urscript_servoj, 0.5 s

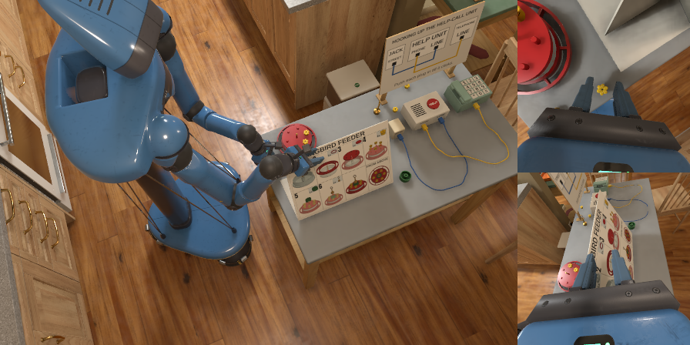R joints 18 18 141 34 -108 167, 530 -240 324, 75 31 -58, 37 -93 -2, 31. L joints -50 4 112 -7 -91 -164, 397 -111 50, 37 -23 -90, -53 -85 0, 38. Torso joints 641. Base. Camera 297 -891 1690, 2 42 -91, 98 -20 -7
servoj([0.3214, 0.3119, 2.4544, 0.5947, -1.8901, 2.9072]) # right
rq_move(172) # right
servoj([-0.8649, 0.0630, 1.9613, -0.1283, -1.5910, -2.8686]) # left
rq_move(153) # left
set_torso([0.641])
set_base([0.000, 0.000, 0.0000])

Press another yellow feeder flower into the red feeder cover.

servoj([-0.8678, 0.0433, 1.9145, -0.1298, -1.5255, -2.8574]) # left
set_base([0.000, 0.000, 0.0001])
